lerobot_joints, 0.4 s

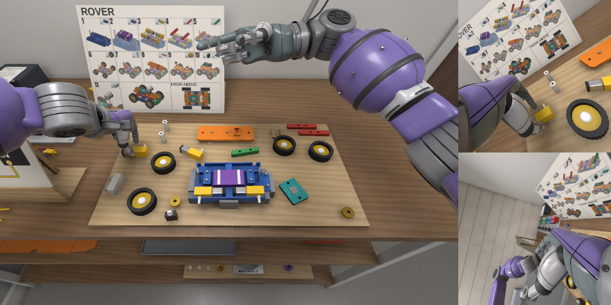R joints 97 25 -53 63 142 -76 37, 542 13 1103, -72 67 20, 59 73 -35, 52, tips 15 1 124, 15 92 125, 7 44 75, -10 41 66. L joints 130 59 -121 113 46 -53 78, 541 246 850, 0 0 -100, -100 -7 0, 17, tips 15 -24 124, 15 -69 125, 6 -43 74, -10 -41 66. Torso joints 380. Base. Head 0 50. Camera 179 0 1255, 64 0 -77, 0 -100 0
{"right_j1.pos": 96.6, "right_j2.pos": 25.2, "right_j3.pos": -52.7, "right_j4.pos": 63.1, "right_j5.pos": 142.2, "right_j6.pos": -76.2, "right_j7.pos": 36.9, "right_grip.pos": 54, "right_thumb_x.pos": 14.9, "right_thumb_y.pos": 1.2, "right_thumb_z.pos": 124.2, "right_index_x.pos": 14.6, "right_index_y.pos": 92.4, "right_index_z.pos": 125.1, "right_middle_x.pos": 6.6, "right_middle_y.pos": 43.5, "right_middle_z.pos": 74.6, "right_ring_x.pos": -9.9, "right_ring_y.pos": 40.5, "right_ring_z.pos": 65.9, "left_j1.pos": 130.3, "left_j2.pos": 59.4, "left_j3.pos": -121.4, "left_j4.pos": 113.3, "left_j5.pos": 46.4, "left_j6.pos": -52.6, "left_j7.pos": 77.5, "left_grip.pos": 18, "left_thumb_x.pos": 15.3, "left_thumb_y.pos": -24.3, "left_thumb_z.pos": 124.3, "left_index_x.pos": 14.9, "left_index_y.pos": -69.0, "left_index_z.pos": 125.2, "left_middle_x.pos": 6.1, "left_middle_y.pos": -43.4, "left_middle_z.pos": 74.1, "left_ring_x.pos": -10.2, "left_ring_y.pos": -40.5, "left_ring_z.pos": 65.7, "t1.pos": 380.0, "forward.pos": 0.0, "left.pos": 0.0, "turn_left.pos": 0.0, "pan.pos": 0.1, "tilt.pos": 50.1}

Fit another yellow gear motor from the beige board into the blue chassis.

{"right_j1.pos": 96.6, "right_j2.pos": 25.2, "right_j3.pos": -52.7, "right_j4.pos": 63.1, "right_j5.pos": 142.3, "right_j6.pos": -76.3, "right_j7.pos": 36.8, "right_grip.pos": 53, "right_thumb_x.pos": 14.9, "right_thumb_y.pos": 1.3, "right_thumb_z.pos": 124.2, "right_index_x.pos": 14.7, "right_index_y.pos": 91.8, "right_index_z.pos": 125.0, "right_middle_x.pos": 6.6, "right_middle_y.pos": 43.9, "right_middle_z.pos": 74.1, "right_ring_x.pos": -9.9, "right_ring_y.pos": 40.6, "right_ring_z.pos": 65.4, "left_j1.pos": 127.5, "left_j2.pos": 58.5, "left_j3.pos": -121.1, "left_j4.pos": 112.2, "left_j5.pos": 43.4, "left_j6.pos": -52.3, "left_j7.pos": 80.4, "left_grip.pos": 7, "left_thumb_x.pos": 14.4, "left_thumb_y.pos": -31.9, "left_thumb_z.pos": 124.3, "left_index_x.pos": 15.1, "left_index_y.pos": -61.4, "left_index_z.pos": 125.3, "left_middle_x.pos": 5.7, "left_middle_y.pos": -43.9, "left_middle_z.pos": 74.1, "left_ring_x.pos": -10.2, "left_ring_y.pos": -40.5, "left_ring_z.pos": 65.8, "t1.pos": 380.0, "forward.pos": 0.0, "left.pos": -0.1, "turn_left.pos": 0.0, "pan.pos": 0.1, "tilt.pos": 50.0}
